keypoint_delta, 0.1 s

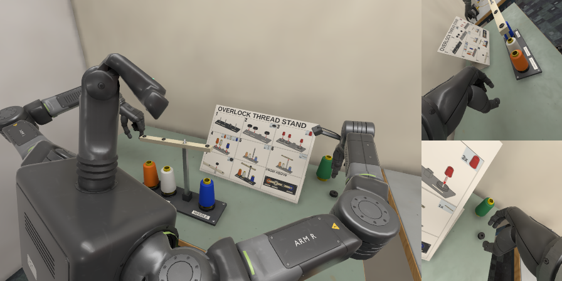R 449 465 654, -1 100 1, 53 0 84, 42, tips 15 19 124, 24 75 125, 6 75 125, -10 40 66, -22 39 60. L -307 425 825, 0 100 0, -98 0 18, 17, tips 15 -25 124, 15 -70 126, 6 -43 74, -9 -40 66, -21 -39 59. Base. Camera 1333, 1 47 88, 100 -1 0

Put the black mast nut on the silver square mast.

R525541509500501497506500504t500500500r500499500l500500500 L500500500504500500496500501t500501500i500500499m500500500r500500499l500500500 B500500500
